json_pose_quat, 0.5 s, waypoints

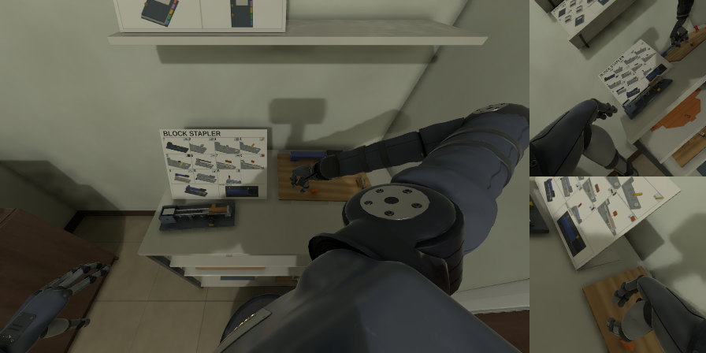R 355 -449 876, -5 1 -100, 99 -16 -5, 25, tips 15 27 124, 24 66 125, 6 68 125, -10 40 66, -22 39 60. L 424 225 957, 27 -32 -91, -58 69 -42, 96, tips 15 12 123, 21 -106 124, 4 -106 125, -13 -107 122, -28 -104 102. Base. Head -41 49. Camera 109 -50 1468, 49 -42 -76, -65 -76 0
{"right": {"position": [0.355, -0.449, 0.876], "rotation": [0.020, -0.762, -0.647, 0.014], "gripper": 0.025, "thumb": [0.015, 0.027, 0.124], "index": [0.024, 0.066, 0.125], "middle": [0.006, 0.068, 0.125], "ring": [-0.010, 0.040, 0.066], "little": [-0.022, 0.039, 0.060]}, "left": {"position": [0.424, 0.225, 0.957], "rotation": [0.076, -0.333, 0.917, -0.204], "gripper": 0.096, "thumb": [0.015, 0.012, 0.123], "index": [0.021, -0.106, 0.124], "middle": [0.004, -0.106, 0.125], "ring": [-0.013, -0.107, 0.122], "little": [-0.028, -0.104, 0.102]}, "base": [0.000, 0.000, 0.000], "head": [-0.707, 0.862]}

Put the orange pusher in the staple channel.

{"right": {"position": [0.321, -0.522, 0.864], "rotation": [0.000, -0.835, -0.550, 0.000], "index": [0.024, 0.067, 0.125], "middle": [0.006, 0.067, 0.125], "ring": [-0.010, 0.041, 0.065], "little": [-0.021, 0.039, 0.060]}}
